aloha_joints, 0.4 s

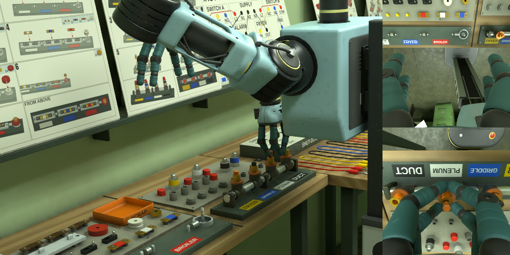R joints 91 68 -109 129 84 -78 -30, 340 -236 108, -10 0 -100, -2 100 0, 0, tips 19 -4 131, 19 9 130, -19 13 131, -19 -12 131. L joints 142 56 -110 118 -54 98 -30, 359 202 388, 0 0 -100, 0 -100 0, 112, tips 19 66 131, 19 -66 131, -19 -66 131, -19 66 131. Torso joints 735. Base. Camera -544 1279 597, 60 -77 -23, -79 -60 -5
[2.484, 0.974, -1.924, 2.057, -0.943, 1.718, -0.530, 1.00, 0.019, 0.066, 0.131, 0.019, -0.066, 0.131, -0.019, -0.066, 0.131, -0.019, 0.066, 0.131, 1.589, 1.194, -1.901, 2.246, 1.464, -1.369, -0.532, 0.00, 0.019, -0.004, 0.131, 0.019, 0.009, 0.130, -0.019, 0.013, 0.131, -0.019, -0.012, 0.131, 0.735, 0.000, 0.000, 0.000]

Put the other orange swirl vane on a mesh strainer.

[2.484, 0.974, -1.924, 2.057, -0.943, 1.718, -0.530, 1.00, 0.019, 0.066, 0.131, 0.019, -0.066, 0.131, -0.019, -0.066, 0.131, -0.019, 0.066, 0.131, 1.566, 1.187, -1.912, 2.235, 1.438, -1.347, -0.531, 0.00, 0.019, -0.002, 0.130, 0.019, 0.005, 0.129, -0.019, 0.008, 0.130, -0.019, -0.006, 0.129, 0.735, 0.000, 0.000, 0.000]
